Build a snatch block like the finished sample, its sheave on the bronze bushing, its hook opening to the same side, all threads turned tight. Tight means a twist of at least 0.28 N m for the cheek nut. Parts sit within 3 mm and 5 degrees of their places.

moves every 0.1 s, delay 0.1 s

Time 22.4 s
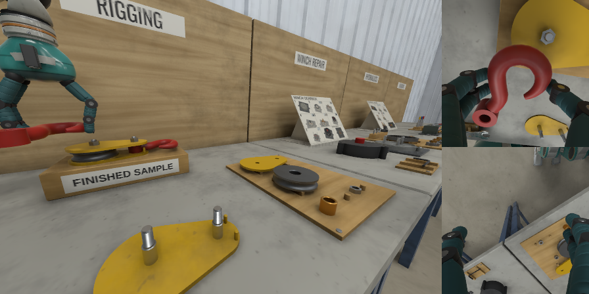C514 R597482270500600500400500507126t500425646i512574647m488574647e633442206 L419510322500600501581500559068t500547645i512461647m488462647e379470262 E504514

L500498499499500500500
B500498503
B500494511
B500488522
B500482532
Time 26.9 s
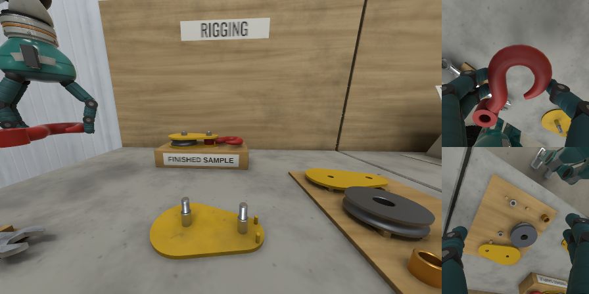C514 R592499276484599505415489448126t500425646i512574647m488574647e639460211 L419510322500600500581500559068t500547645i512461647m488462647e379470263 E504514

R477513508503479502500e498508520 Le501502502
R476512508503479501500e497506521
R475508507504478500500e495501522
R475511505503477500500e494501523
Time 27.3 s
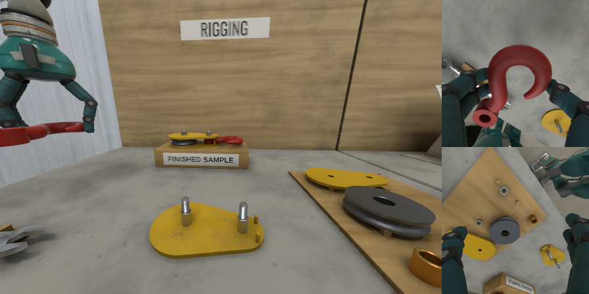C514 R583504279480598503433489426126t500425646i512574647m488574647e638463220 L419510322500600500581500559068t500547645i512461647m488462647e379470262 E504514

R475508505503477499500e493498523
R476506504503478498500e492493522
R477507502502479498500e491493522
R478506501502479497500e491493521
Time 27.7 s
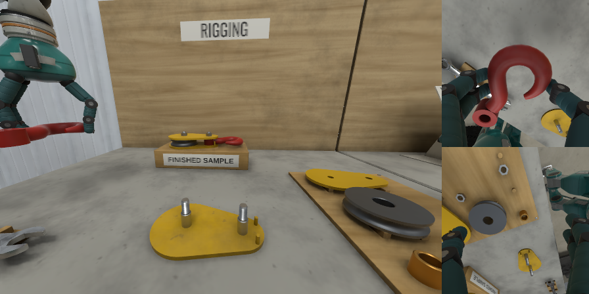C514 R571509282482598501466494406126t500425646i512574647m488574647e635463230 L419510322500600500581500559068t500547645i512461647m488462647e379470263 E504514

R481504500503480497500e489489519
R484504500503481496500e491489516
R485504499502483496500e490489516
R487502499502484496500e489487514
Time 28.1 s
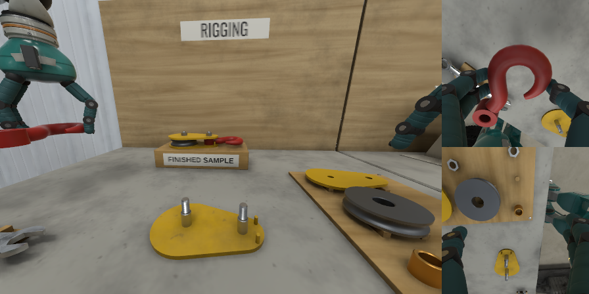C514 R562511282487599499497498400126t500425646i512574647m488574647e631459239 L419511322500600500581500559068t500547645i512461647m488462647e379471263 E504514

R490502498502485496500e490487511
R492502498501487496500e491488510
R494502499501488496500e491489509
R495502499501490496500e493490507
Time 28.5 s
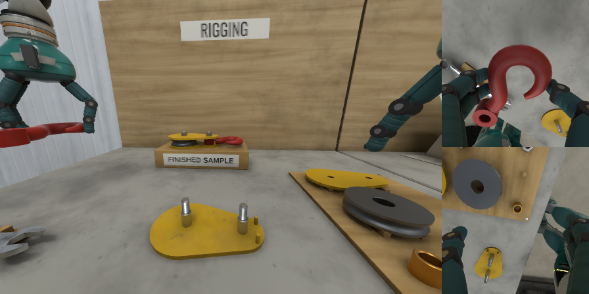C514 R558512281494600499519500402126t500425646i512574647m488574647e626453245 L419510322500600500581500559068t500547645i512461647m488462647e379470263 E504514

R496501498501492497500e494491505
R498501498500494498500e495494504
R499500499500495498500
R499500500501497498500
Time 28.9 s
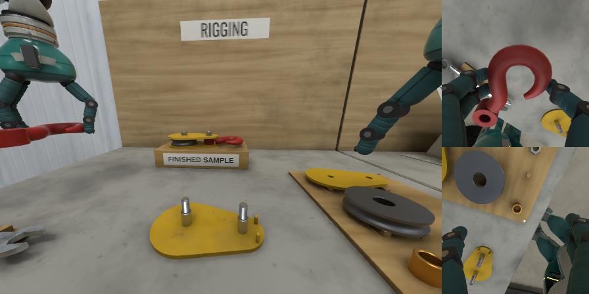C514 R556513280499600499532500405126t500425646i512574647m488574647e624450247 L419510322500600500581500559068t500547645i512461647m488462647e379470263 E504514

Re498496501
R500500500500499500500
hold
hold
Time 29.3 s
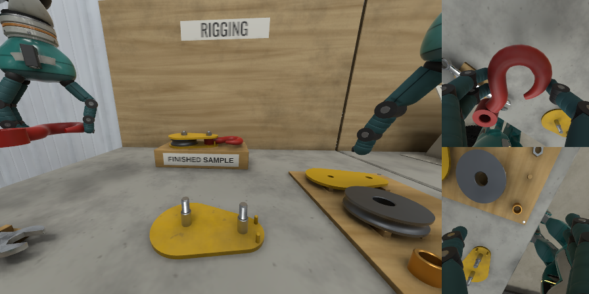C514 R556513281500600500535500406126t500425646i512574647m488574647e623448248 L419510322500600500581500559068t500547645i512461647m488462647e379470263 E504514

hold
R500501500t500507500i500493500m500493500
R500503500t500512500i500488500m500488500
R500504499t500511500i500489500m500489500
R501505499t500509499i500490499m500490499
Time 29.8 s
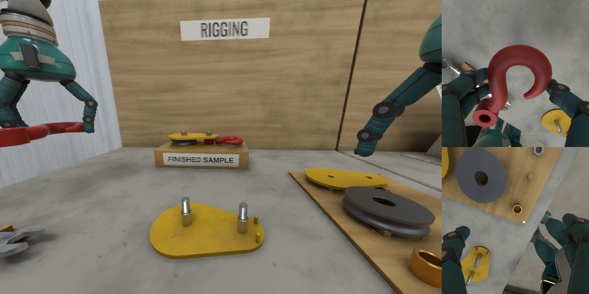C514 R556513281500600500535500406118t500431646i512567647m488567647e623449248 L419510322500600500581500559068t500547645i512461647m488462647e379470263 E504514

R501505500t500507500i500489500m500489500
R500505500t500506500i500489500m500489500
R500506499t500506500i500488500m500488500
R500507499t500507500i500489500m500489500
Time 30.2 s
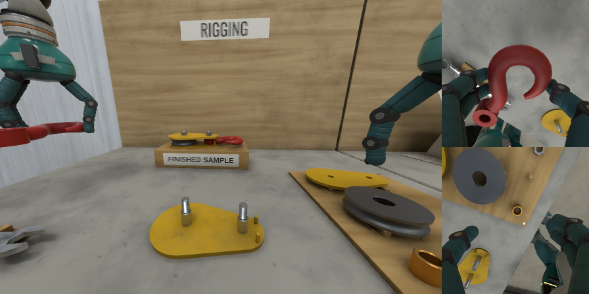C514 R556515281500600500535500406095t500442646i512554647m488554647e623450248 L419510322500600500581500559068t500547645i512461647m488462647e379470263 E504514

R500507500t500507500i500489500m500489500
R500507500t500508500i500488500m500488500
R500508500500501500500t500508500i500488500m500488500
R500508500t500509500i500489500m500489500
